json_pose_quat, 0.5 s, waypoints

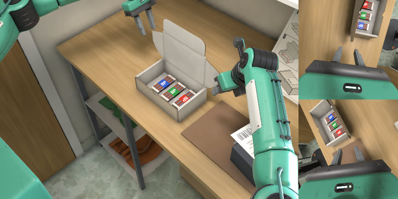R 717 -157 144, 8 49 -87, 90 -40 -15, 41. L 780 217 159, -3 -35 -94, -100 8 0, 38. Base. Camera 122 -513 909, 42 50 -76, 69 -72 -9
{"right": {"position": [0.717, -0.157, 0.144], "rotation": [0.195, -0.821, -0.509, -0.168], "gripper": 0.041}, "left": {"position": [0.780, 0.217, 0.159], "rotation": [0.133, 0.668, -0.722, 0.119], "gripper": 0.038}, "base": [0.000, 0.000, 0.000]}

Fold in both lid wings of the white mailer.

{"right": {"position": [0.748, -0.171, 0.145], "rotation": [0.222, -0.695, -0.640, -0.240]}, "left": {"position": [0.780, 0.218, 0.160], "rotation": [0.130, 0.668, -0.723, 0.120]}}
